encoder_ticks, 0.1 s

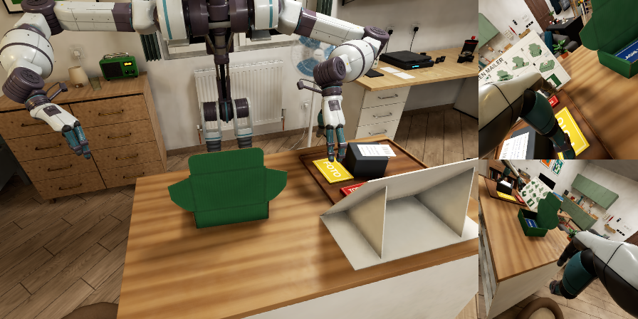R joints 31 98 -41 108 132 -36 -57, 520 -503 198, 10 13 -99, 71 69 16, 24, tips 21 27 153, 22 89 154, 8 55 93. L joints 39 71 -44 129 41 -66 53, 546 309 127, 1 -1 -100, -100 5 -1, 119, tips 21 21 148, 30 -132 153, 6 -137 150. Torso joints 564. Base. Camera 1293 -69 640, -81 7 -57, 13 99 -5
2402,3160,1577,3275,3553,1636,1402,24,21,27,153,22,89,154,8,55,93,2488,2856,1542,3512,2511,1295,2656,119,21,21,148,30,-132,153,6,-137,150,564,0,0,2048

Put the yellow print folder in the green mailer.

2401,3159,1577,3275,3552,1636,1403,24,21,27,153,22,89,154,8,54,94,2472,2862,1544,3500,2494,1292,2689,119,20,29,143,30,-145,145,6,-144,146,564,0,0,2048
